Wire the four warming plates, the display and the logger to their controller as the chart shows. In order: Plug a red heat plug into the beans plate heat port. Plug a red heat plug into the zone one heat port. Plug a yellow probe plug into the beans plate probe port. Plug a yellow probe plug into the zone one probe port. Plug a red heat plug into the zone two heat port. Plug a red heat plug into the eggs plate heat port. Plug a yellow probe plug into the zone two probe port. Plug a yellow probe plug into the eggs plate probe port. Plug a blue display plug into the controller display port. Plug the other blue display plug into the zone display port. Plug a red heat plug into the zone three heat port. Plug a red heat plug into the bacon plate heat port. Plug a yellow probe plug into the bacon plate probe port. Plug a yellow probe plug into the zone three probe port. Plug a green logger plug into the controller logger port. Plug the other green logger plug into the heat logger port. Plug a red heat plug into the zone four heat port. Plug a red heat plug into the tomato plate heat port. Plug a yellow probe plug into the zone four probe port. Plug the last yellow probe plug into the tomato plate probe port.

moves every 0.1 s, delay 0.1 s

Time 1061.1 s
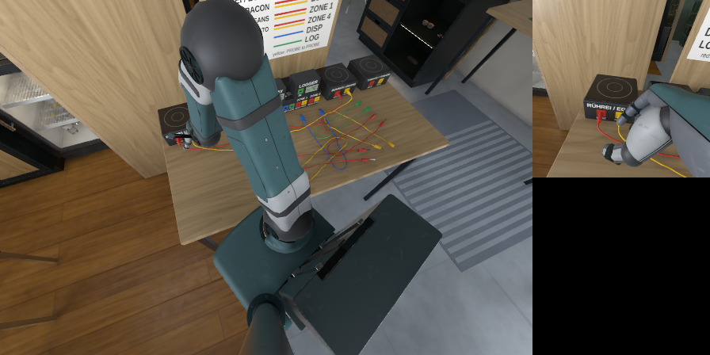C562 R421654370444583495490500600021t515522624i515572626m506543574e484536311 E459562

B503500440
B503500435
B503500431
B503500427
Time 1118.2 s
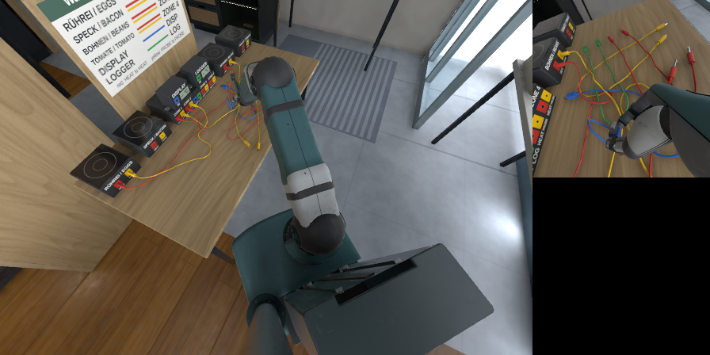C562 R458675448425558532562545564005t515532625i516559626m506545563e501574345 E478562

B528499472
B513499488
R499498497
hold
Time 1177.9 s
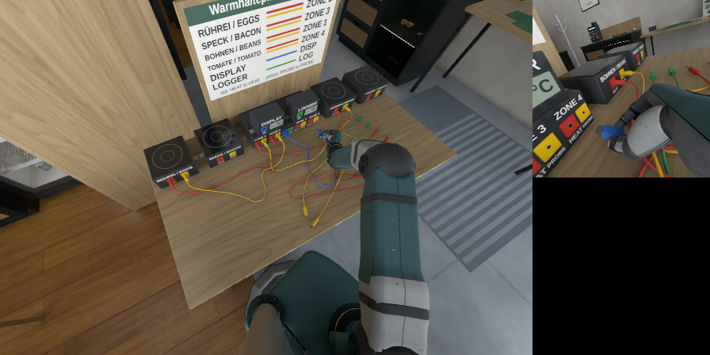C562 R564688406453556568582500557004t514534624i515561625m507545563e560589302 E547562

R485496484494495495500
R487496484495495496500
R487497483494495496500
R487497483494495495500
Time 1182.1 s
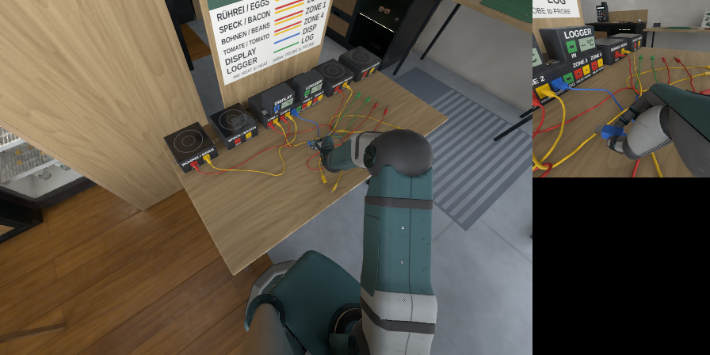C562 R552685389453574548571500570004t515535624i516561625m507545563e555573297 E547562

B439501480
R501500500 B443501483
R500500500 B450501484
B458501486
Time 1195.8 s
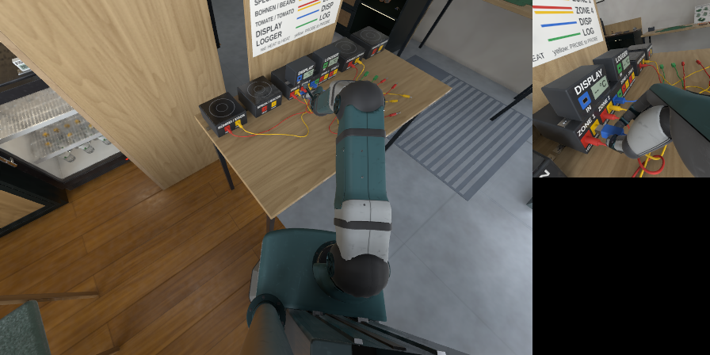C562 R546668453449562560576501565003t516535624i515561625m507545563e549579335 E507562

R511492525t502522491i504477490
R505495523t501519493i503481493
R500498520t501516494i502484494m500500499
R496500516500499500500t501514495i500485494
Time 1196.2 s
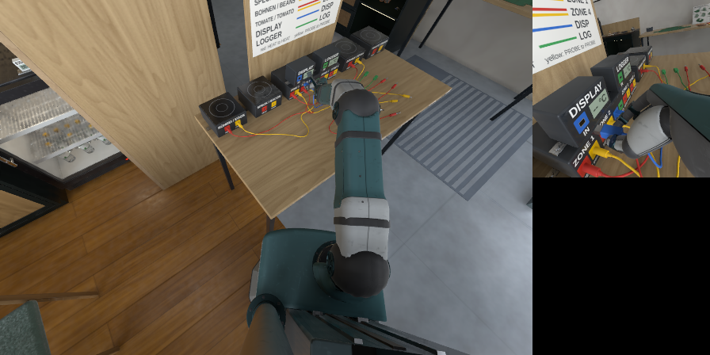C562 R550665465450562560577502563003t515535624i516561625m507545563e550589338 E507562

R497500509
hold
Rm500500501
R500500500
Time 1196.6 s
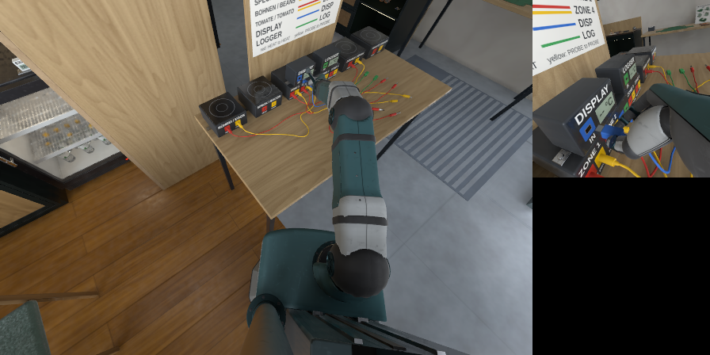C562 R549665468449563559577502564004t515534624i516560625m507545562e550592339 E507562

hold
R499500501
R496499504
R493499507500499500500
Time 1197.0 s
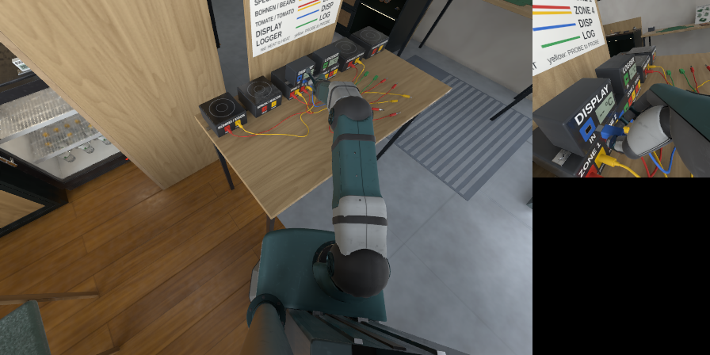C562 R549665468449562559577502564004t515534624i515561625m507545563e550593339 E507562

R493500507
R496500505500499500500
R498500503
hold
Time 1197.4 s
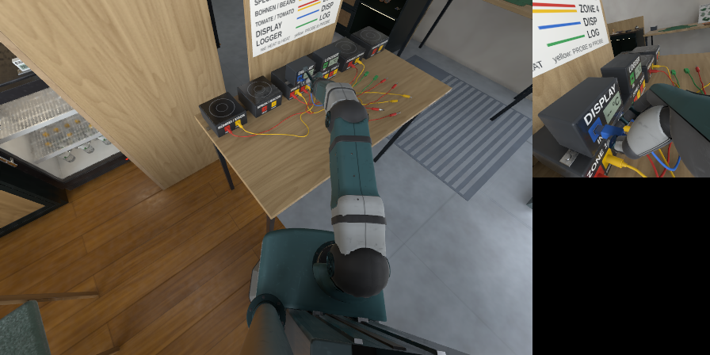C562 R546665471448563559576502565004t515534624i515561625m507545563e549596340 E507562

R500500500
hold
Rt500512496i502488496
R500500501501500500500t500509497i501491497
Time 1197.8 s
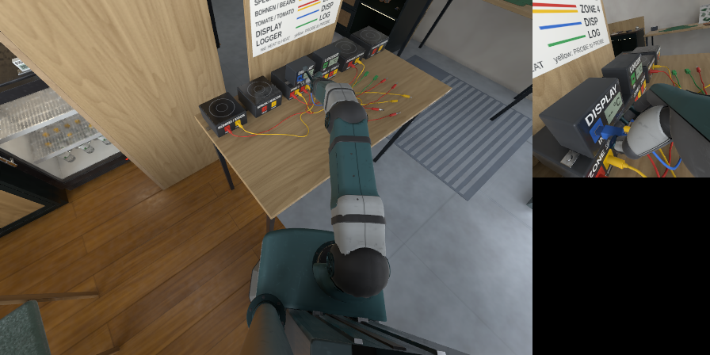C562 R546665471448563559576502565004t515534624i515561625m507545563e549596340 E507562

R500500502t500507498i501492498
R499500501503501501500t501506498i501493498
R498500500504501502500t501505499i501494499
R497500500503501502500t501506498i501493498m500500501
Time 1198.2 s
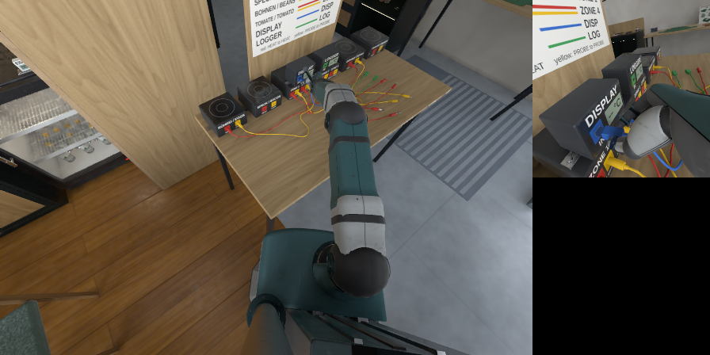C562 R546665472448560561576500565004t514534624i515561625m507545563e548597340 E507562

R497500501503501502500
Rt501507498i501492498
R498500500
R498500500501500501500t502508498i501491497
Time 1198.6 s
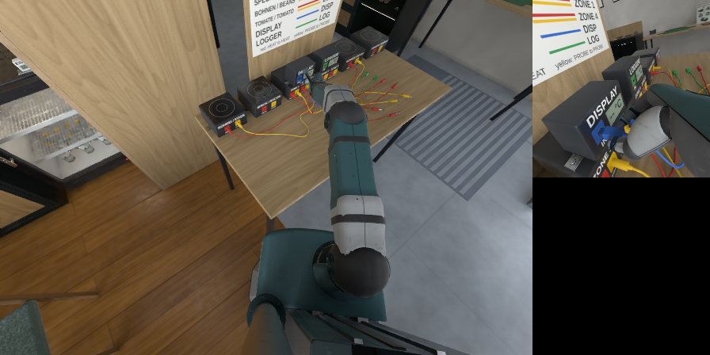C562 R545664472447557563577500564004t514534624i515561625m507545563e548597340 E507562

Rm500500499
hold
Ri501492498
hold
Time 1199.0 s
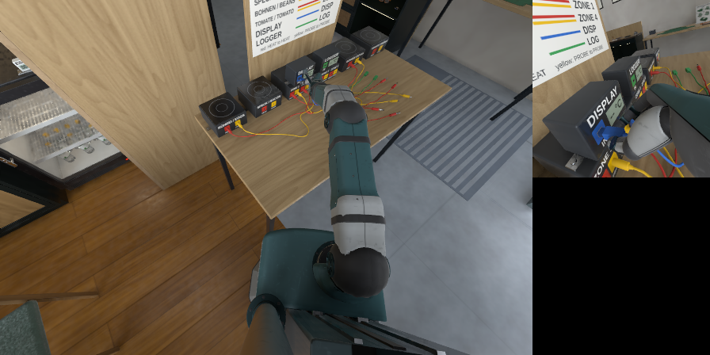C562 R545664472447556564577500564004t514534624i515561625m507545563e548597340 E507562

hold
Rt502510497i502488496m499500501
Rt503520493i504479492m499500502
Rt505530487i506469485
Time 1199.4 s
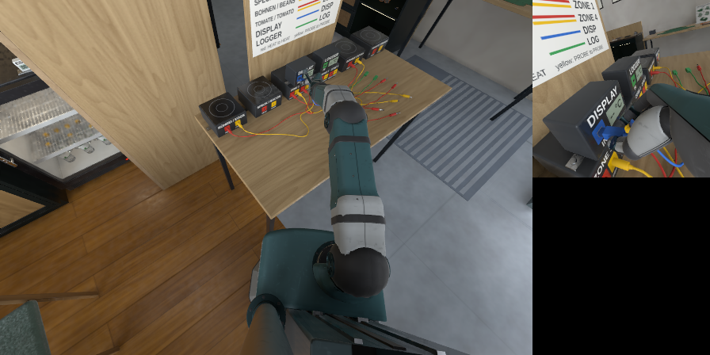C562 R545664472447556564577500564004t514534624i515561625m507545563e548597340 E507562

Rt505531486i506469485m501500500
Ri506468484m500500499
hold
hold
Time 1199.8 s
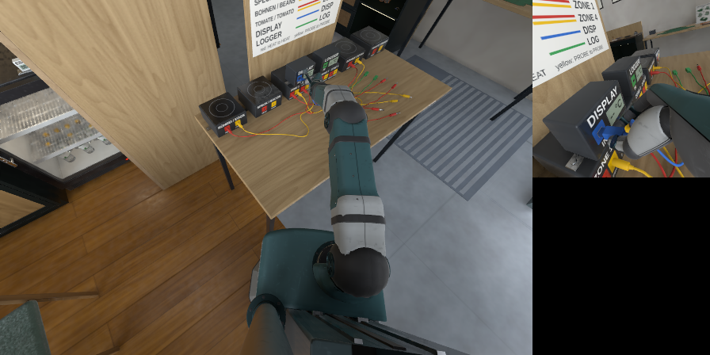C562 R545664472447556564577500564002t514536624i515561625m507545564e548597340 E507562

R497500502500500501500
R496500503499500502500
R495500504
R495500505
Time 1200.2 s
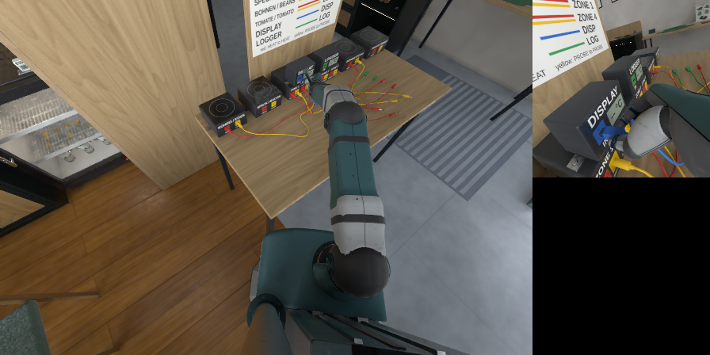C562 R545664472447556564577501563002t514536624i515561625m506545563e548597341 E507562

R494500505
R493500505
R493500506500500501500
R492500507
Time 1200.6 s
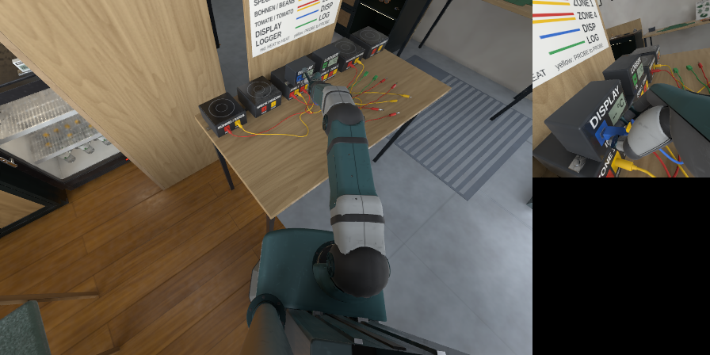C562 R544664473446556563577502563002t512536623i515561625m506545563e547599341 E507562

hold
R492501506
R492501506
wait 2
R493501504
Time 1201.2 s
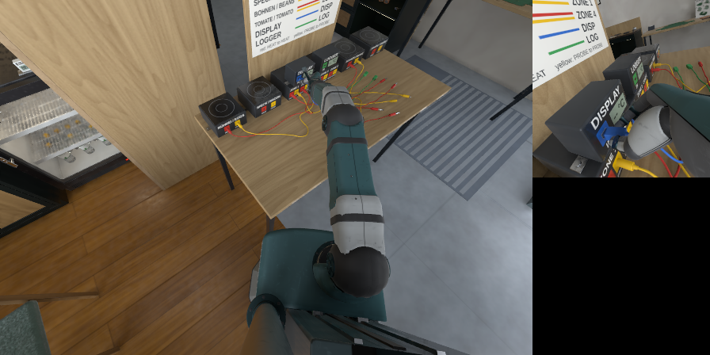C562 R543664474446555563577503563002t511536623i515561625m506545563e547600342 E507562

R495501503
R497501502
R498500501
R497500501
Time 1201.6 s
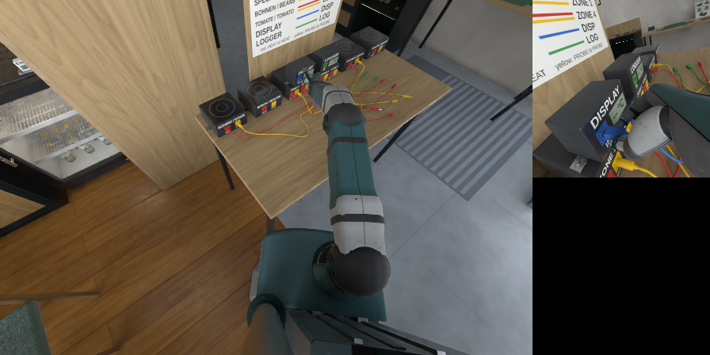C562 R544664473446555564578503563002t512536623i515561625m506545563e548599341 E507562

hold
hold
R496500503
R495500504
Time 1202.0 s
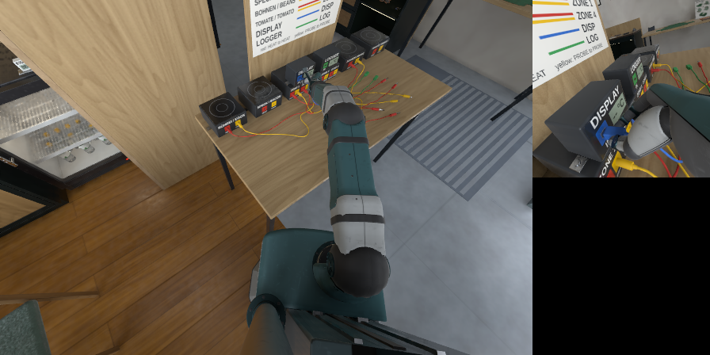C562 R544664473446555564578503563002t512536623i515561625m506545563e548598341 E507562

R494500504
R492501505
R491501506500499500500
R490501507
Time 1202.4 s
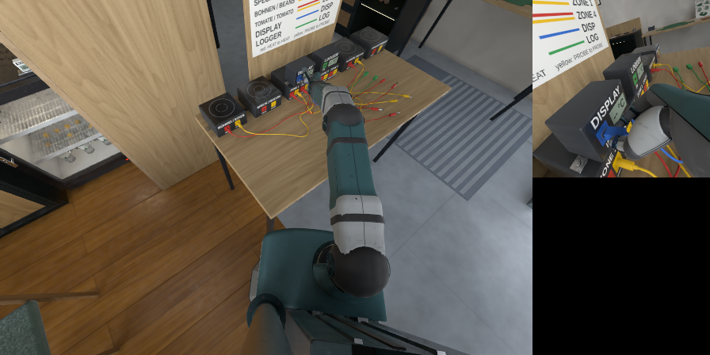C562 R543664474446556563577503563002t512536623i515561625m506545563e547600342 E507562

hold
R490501506501499500500
hold
hold
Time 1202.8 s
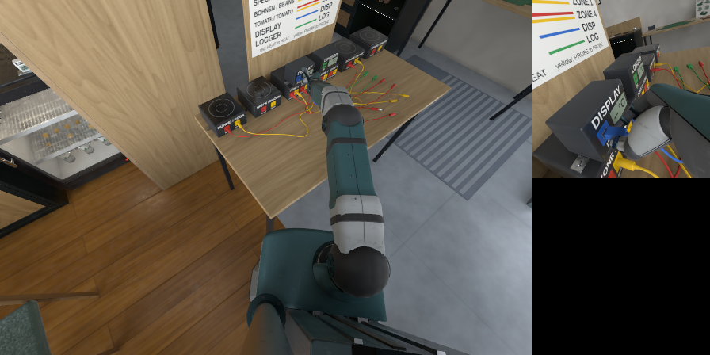C562 R543664474446555563577503563002t512536623i515561625m506545563e547600341 E507562

hold
R497500502
R499499500500500500500t505523491i505475490
Rt501508498i501491498
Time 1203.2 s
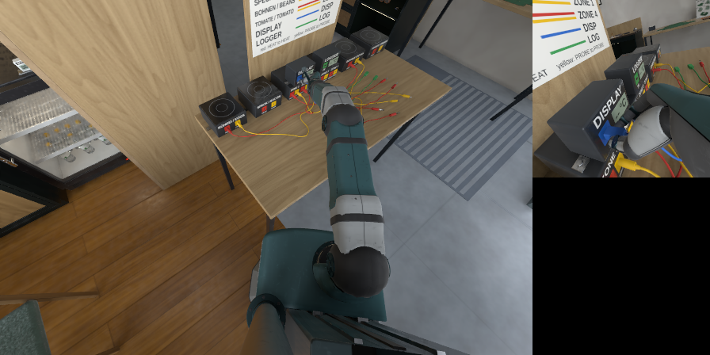C562 R544664474446555563577503563002t512536623i515561625m506545563e547600341 E507562

R498499501t500499500i500501500
R498500501t500498500i500502500
R499500501
hold
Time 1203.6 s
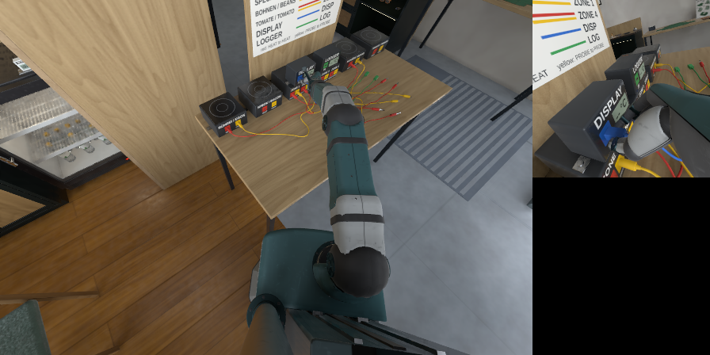C562 R544664474446555564577503563006t512533624i515564626m506545563e548599341 E507562

hold
hold
R504495494500501500500
R509490489t500501499
R510485486500501500500
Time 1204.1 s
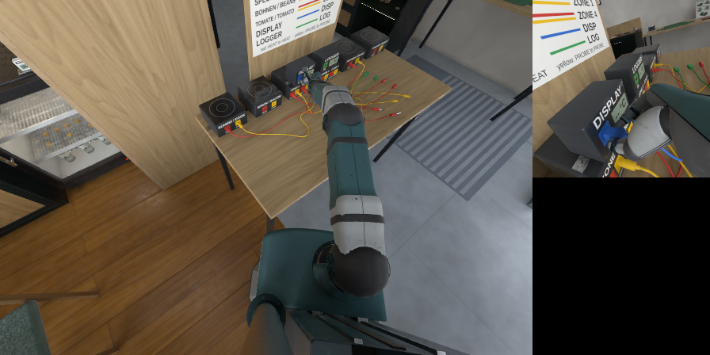C562 R544663473446555564578503563007t512533624i515564626m506545563e548597340 E507562

R511482484500501500500i500499500
R510474481498501498500t501498501m500499504
R507470476496498495500t502497501
R494479470491492488500t503497501m500498505
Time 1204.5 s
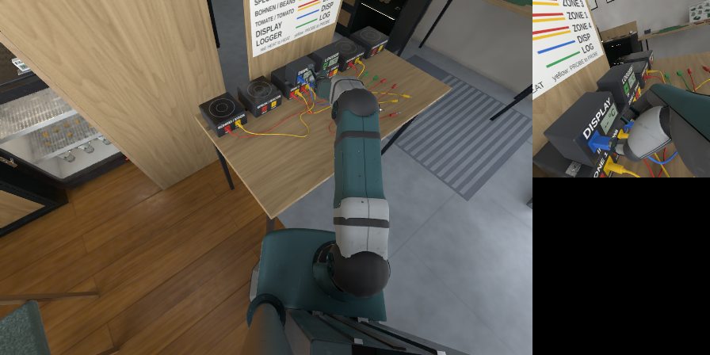C562 R550653464448557564579502562006t512533623i515563626m506544565e550578334 E507562

R481492466486486481500m500500506
R474499465484481478500
R473501465484479478500m500501504
R473501465484478480500
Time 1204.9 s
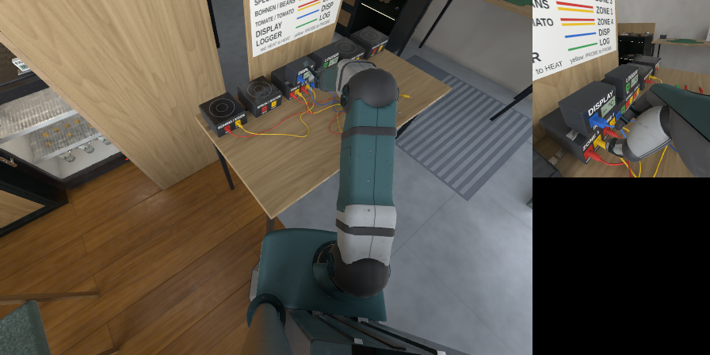C562 R543651449456581540563495578008t515530624i515563626m506543571e547565327 E507562

R472502466484477481500m500500502
R472503467485475481500m500500502
R472503467485474482500
R472503466485474484500
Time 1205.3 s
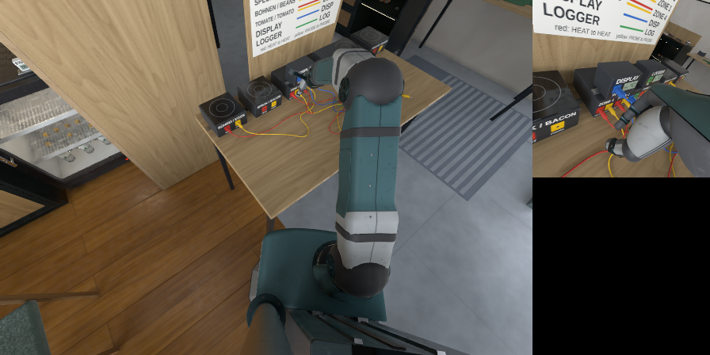C562 R533652434471595512536499593008t515530624i515563626m506543573e543560323 E507562

R472503466486473485500
R472504466487472486500
R472504467487471487500
R473504467487471488500
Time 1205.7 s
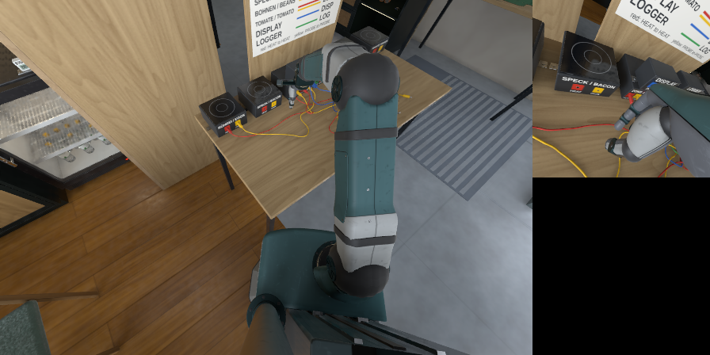C562 R523654418495599485498515599008t515530624i515563626m506543574e538556320 E507562

R474504467487471489500
R474504467488470490500
R473504467488470491500
R474504467488469491500
